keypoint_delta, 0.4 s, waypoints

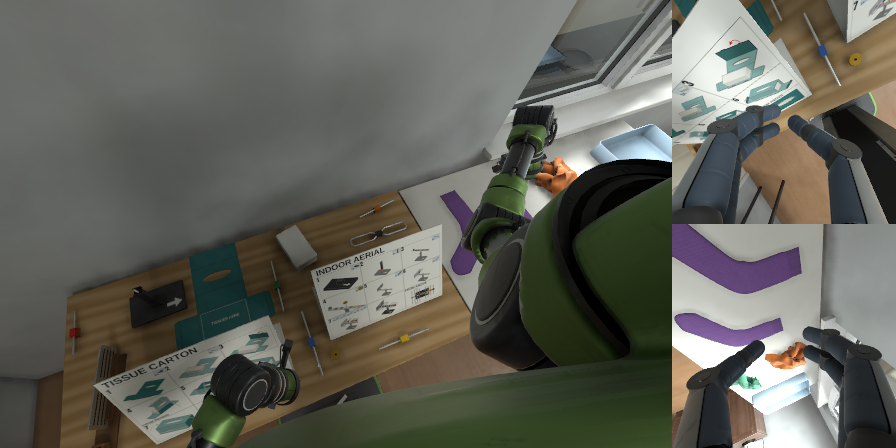R 537 742 599, 20 91 37, -25 -31 92, 42, tips 0 -30 145, 12 29 147, -12 29 147. L -141 808 53, -22 95 21, 93 27 -25, 7, tips 0 13 145, 12 -12 147, -12 -11 146. Base. Camera 1829, 0 87 50, 100 0 0

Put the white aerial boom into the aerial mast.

R502498496500502496498499505t500500500i500500500m500500500 L501499496504502500496499502t500500500i500500500m500500500 B438500500
